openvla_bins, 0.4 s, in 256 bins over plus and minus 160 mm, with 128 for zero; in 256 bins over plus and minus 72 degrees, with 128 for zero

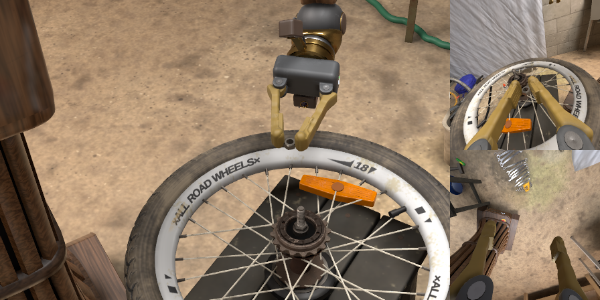R -383 259 482, 6 72 69, -87 37 -32, 100. L 85 -18 966, -26 79 -56, -96 -14 24, 13. Camera 1318, -6 -73 -69

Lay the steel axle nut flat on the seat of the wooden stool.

128 128 128 128 128 128 255 123 92 177 127 109 110 0
